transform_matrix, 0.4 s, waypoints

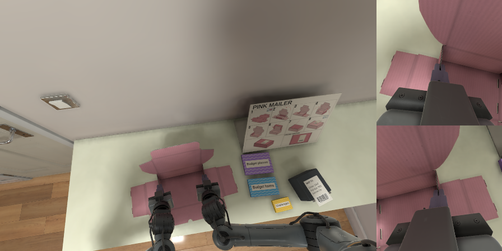R 283 -105 67, 63 -7 -77, -8 -100 3, 1. L 283 108 67, 63 7 -77, 8 -100 -2, 2. Base. Head -12 68. Camera 216 -12 928, 37 -8 -92, -21 -98 0
right matrix: 0.772 -0.077 0.631 0.283 -0.041 -0.997 -0.072 -0.105 0.634 0.030 -0.773 0.067; gripper: 0.001
left matrix: 0.768 0.083 0.634 0.283 0.049 -0.996 0.072 0.108 0.638 -0.025 -0.770 0.067; gripper: 0.002
base: 0.000 0.000 0.000
head: -0.208 1.179

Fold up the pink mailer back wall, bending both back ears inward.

right matrix: 0.778 -0.081 0.623 0.282 -0.044 -0.996 -0.073 -0.106 0.627 0.029 -0.779 0.066; gripper: 0.041
left matrix: 0.774 0.083 0.628 0.282 0.046 -0.996 0.074 0.108 0.632 -0.028 -0.775 0.066; gripper: 0.042
